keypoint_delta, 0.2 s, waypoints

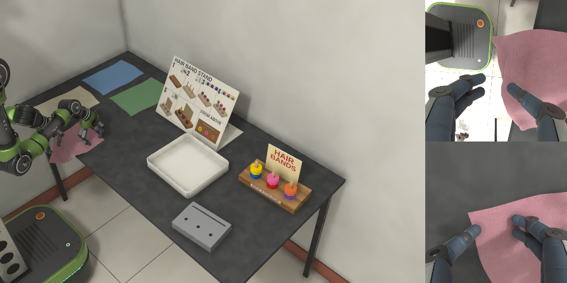R -561 1417 1519, -1 100 0, -75 -1 -66, 45, tips 0 -31 146, 12 31 147, -12 31 146. L -727 1401 1450, 0 100 0, 68 0 73, 32, tips 0 25 146, 12 -24 147, -12 -24 147. Base. Camera 2214, 0 69 73, 100 0 0

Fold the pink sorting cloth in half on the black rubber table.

R501504501501501500494499494t500496501i500501500m500500500 L500470521508500507492500489t500506500i500494500m500494500 B500501500
